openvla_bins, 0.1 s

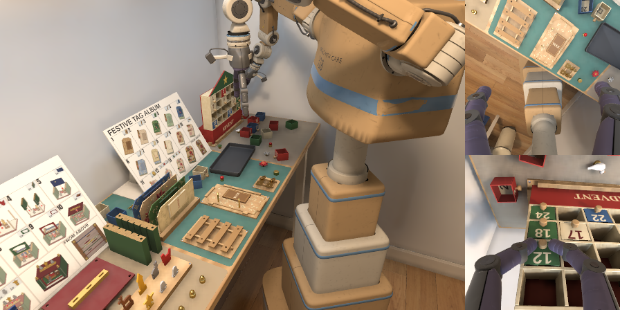R 40 -322 1581, -41 67 62, -43 46 -78, 13, tips 0 -15 146, 0 15 147. L 23 -149 867, 5 87 49, -14 -48 86, 126, tips 0 75 146, 0 -74 147. Base. Camera 679, -5 -87 -49

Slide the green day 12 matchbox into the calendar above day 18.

139 132 124 128 128 128 40 128 131 128 128 126 128 128 128 128 128 128 128 255 128 128 128 128 128 128 128 128 128
